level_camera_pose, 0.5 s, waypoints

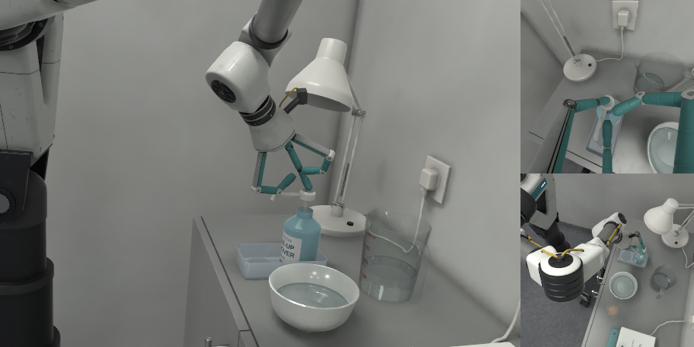R 127 322 990, 53 73 44, 17 42 -89, 8, tips 0 0 200, 13 8 146, -14 8 146. Camera 498, 3 30 95, 99 -11 0
R532580497553573544517542411008t500500500i500500500m500500500

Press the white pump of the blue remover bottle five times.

R532583497553573543516541410009
